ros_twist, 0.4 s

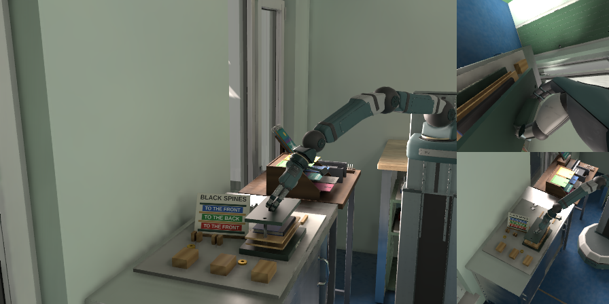R 763 -425 157, 4 -53 -85, 100 9 0, 64, tips 15 8 125, 21 86 125, 4 87 125. Base. Camera 2157 121 667, -87 -44 -22, -45 89 -2

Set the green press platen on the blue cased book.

twist: {linear: {x: -0.004, y: 0.003, z: -0.025}, angular: {x: 0.00, y: 0.00, z: 0.00}}
gripper: {position: 0.048}
thumb: {thumb_x: 0.000, thumb_y: 0.000, thumb_z: 0.000}
index: {index_x: 0.000, index_y: 0.000, index_z: 0.000}
middle: {middle_x: 0.000, middle_y: 0.000, middle_z: 0.000}
cmd_vel: {linear: {x: 0.000, y: 0.000}, angular: {z: 0.000}}
